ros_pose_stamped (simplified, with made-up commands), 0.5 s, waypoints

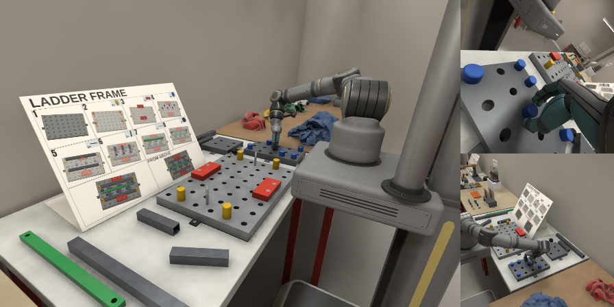R 375 -248 22, 0 0 -100, -25 97 0, 35, tips 13 16 104, 20 63 105, 5 63 105. Base. Camera 35 748 388, 46 -81 -37, -86 -51 3
pose: {position: {x: 0.3754, y: -0.2476, z: 0.0222}, orientation: {x: -0.128, y: 0.992, z: 0.001, w: 0.001}}
gripper: {position: 0.0347}
thumb: {thumb_x: 0.0129, thumb_y: 0.0158, thumb_z: 0.1042}
index: {index_x: 0.0197, index_y: 0.0632, index_z: 0.1053}
middle: {middle_x: 0.0054, middle_y: 0.0630, middle_z: 0.1048}
base: {forward: 0.0000, left: 0.0000, turn_left: 0.000}

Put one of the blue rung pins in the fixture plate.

pose: {position: {x: 0.3753, y: -0.2475, z: 0.0147}, orientation: {x: -0.128, y: 0.992, z: 0.000, w: 0.001}}
gripper: {position: 0.0243}
thumb: {thumb_x: 0.0129, thumb_y: 0.0238, thumb_z: 0.1042}
index: {index_x: 0.0198, index_y: 0.0552, index_z: 0.1053}
middle: {middle_x: 0.0054, middle_y: 0.0550, middle_z: 0.1048}
base: {forward: 0.0002, left: 0.0002, turn_left: 0.000}
